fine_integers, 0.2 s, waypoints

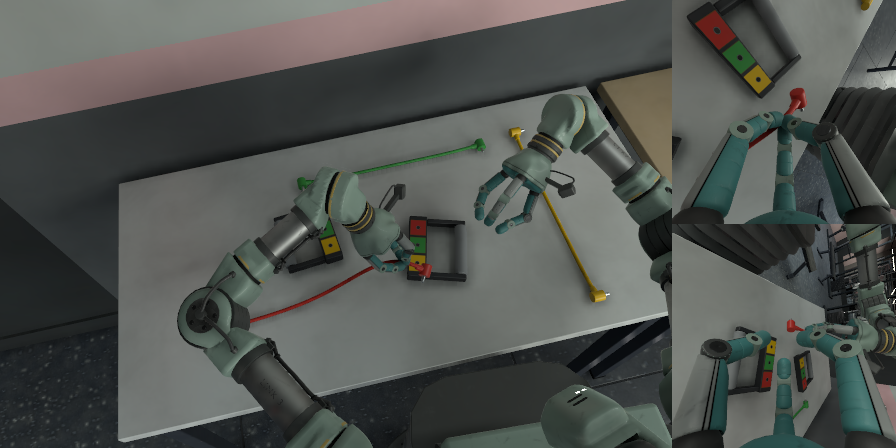R 491 -74 170, -54 69 -48, 46 72 52, 34, tips 0 -26 146, 22 13 147, -22 13 147. L 458 105 128, -18 -48 -86, -30 -80 51, 0, tips 0 4 147, 9 -4 148, -8 -4 148. Base. Camera 29 237 1044, 50 -2 -86, -15 -99 -7
49132,-7448,16968,-3021,-21885,-9125,3444,0,-2570,14648,2157,1258,14658,-2161,1256,14660,45811,10507,12804,25697,-4704,-1339,0,0,440,14666,856,-368,14787,-824,-368,14787,0,0,0

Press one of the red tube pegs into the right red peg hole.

48741,-6915,16582,-3030,-21882,-9119,3453,0,-2573,14712,2184,1282,14669,-2184,1280,14670,46519,4612,15482,24567,-7021,-1796,0,0,-477,14199,-636,311,13952,637,315,13963,1,6,4
